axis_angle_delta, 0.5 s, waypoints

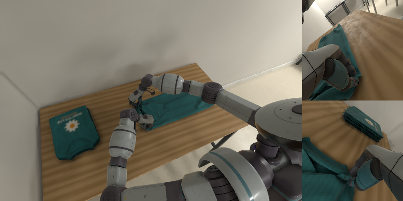R 802 295 23, 1 -4 -100, 0 100 -4, 0, tips 21 45 154, 28 64 155, 6 63 154. L 583 289 23, 1 -2 -100, -1 100 -2, 0, tips 21 -43 154, 29 -64 155, 7 -62 154. Base. Camera 99 501 1080, 53 -26 -81, -40 -92 3

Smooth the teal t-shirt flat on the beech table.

right position: 0.2 -1.2 2.0; rotation: 1.00 0.10 -0.01 2.4; thumb: 0.5 3.7 -1.6; index: 0.0 -2.4 -1.1; middle: 0.1 -1.0 -0.5
left position: 0.1 -1.1 2.1; rotation: 0.88 0.45 0.12 2.0; thumb: 0.5 -3.8 -1.6; index: 0.0 2.2 -1.1; middle: -0.1 1.1 -0.6
base: 0.0 0.0 0.0
